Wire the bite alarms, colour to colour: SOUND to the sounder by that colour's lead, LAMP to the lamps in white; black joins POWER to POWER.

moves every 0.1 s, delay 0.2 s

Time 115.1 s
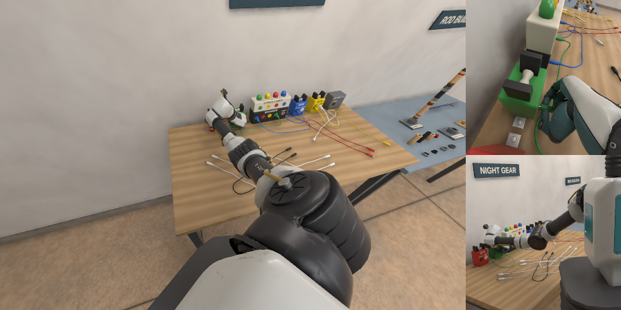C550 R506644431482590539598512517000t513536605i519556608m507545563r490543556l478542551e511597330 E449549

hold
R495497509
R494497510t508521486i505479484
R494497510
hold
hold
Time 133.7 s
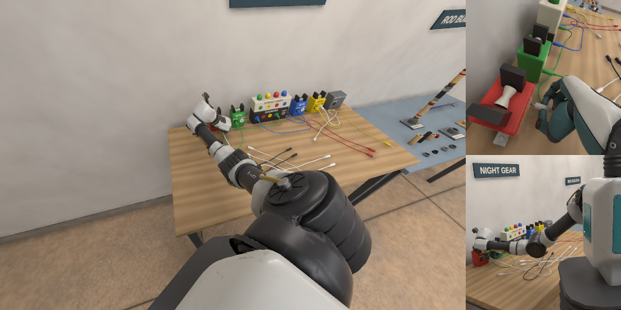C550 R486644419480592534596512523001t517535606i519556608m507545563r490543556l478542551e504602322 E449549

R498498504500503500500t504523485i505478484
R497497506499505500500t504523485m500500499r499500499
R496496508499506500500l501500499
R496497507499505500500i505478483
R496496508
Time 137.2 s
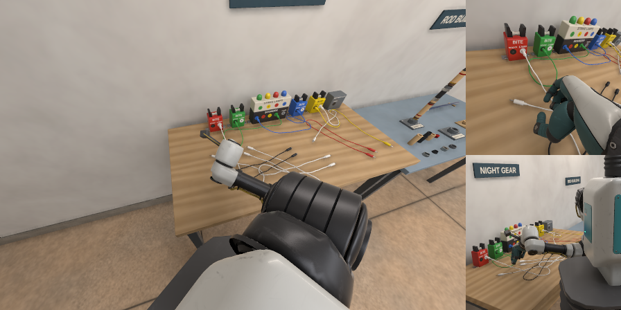C550 R491634362465592519547500588011t517529606i517566608m507543574r490540566l478539560e561616291 E449549

hold
hold
R498499500
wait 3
B499499500
B497495501
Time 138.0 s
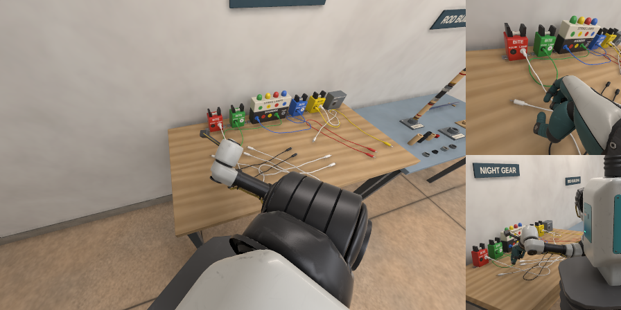C550 R491634362465592518547500588011t517529606i517566608m507543574r490540566l478539560e560617292 E449549

B494489502
B491482503
B489476504
B486471505
B484468505
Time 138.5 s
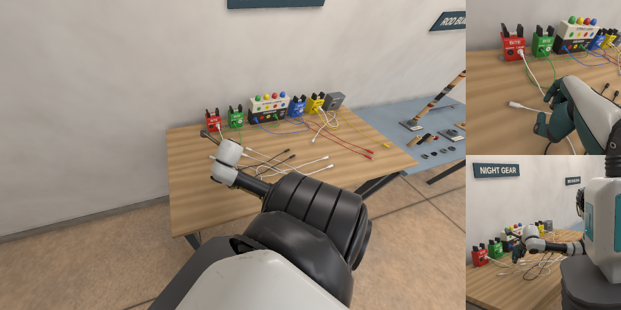C550 R491634363466592518547500588011t517529606i517566608m507543574r490540566l478539560e561616292 E449549

B482465506
B481462506
B480461506
B480461506
B481462507
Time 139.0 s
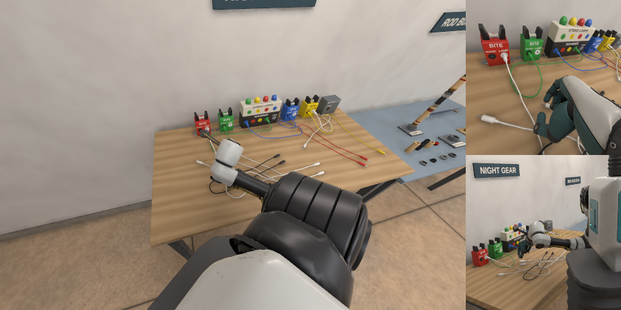C550 R491634363465592518547500588011t517529606i517566608m507543574r490540566l478539560e559616291 E449549

B482464506
B484467505
B485470505
B488475504
B490481503
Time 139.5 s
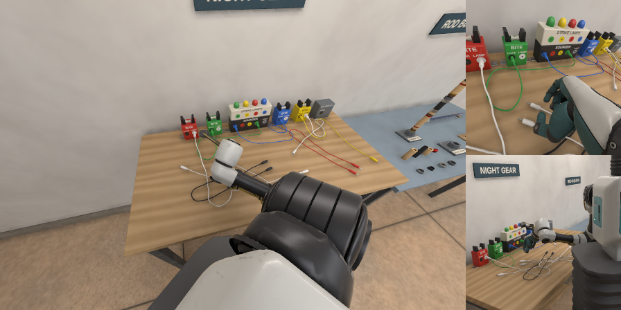C550 R490634362465592518547500588011t517529606i517566608m507543574r490540566l478539560e558617290 E449549

B493486502
B496493502
hold
hold
hold
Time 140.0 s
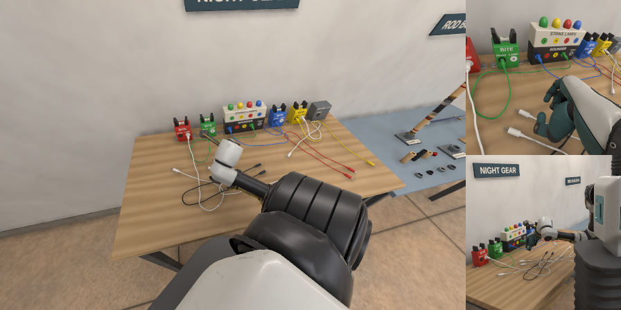C550 R490634362465592518547500588011t517529606i517566608m507543574r490540566l478539560e559617291 E449549

hold
hold
hold
hold
hold
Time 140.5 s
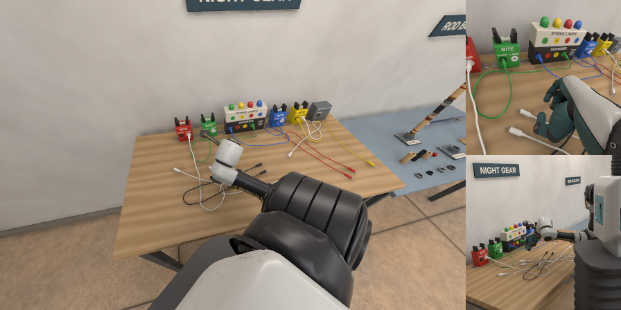C550 R491634363465592518547500588011t517529606i517566608m507543574r490540566l478539560e560616292 E449549

hold
R495506502
R491514504500501500500
R488524506500502500500
R486529507500503500500
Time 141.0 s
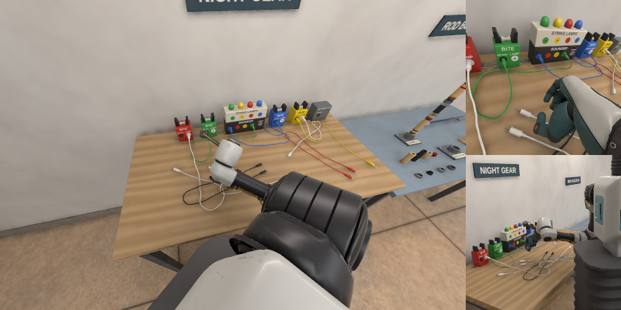C550 R490635363465592518547500588011t517529606i517566608m507543574r490540566l478539560e560617291 E449549

R487533507
R489532505500502500500
R492527503
R495520502
R497510501
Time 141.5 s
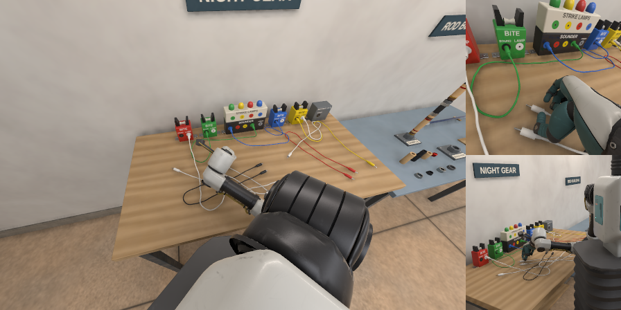C550 R485650366466592519550501586011t517529606i517566608m507543574r490540566l478539560e547625283 E449549

hold
hold
hold
Rt500504500i501495500
hold
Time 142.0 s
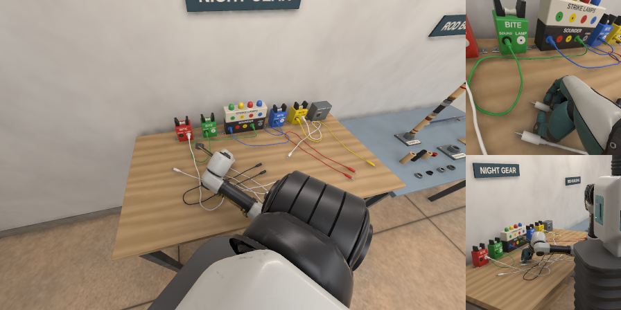C550 R484654367466592519550500586011t518529606i517566608m507543574r490540566l478539560e545626281 E449549

Ri500495500
Rt500502500i500495500
hold
Rt500502500i501495500
Rt499500500i500500501
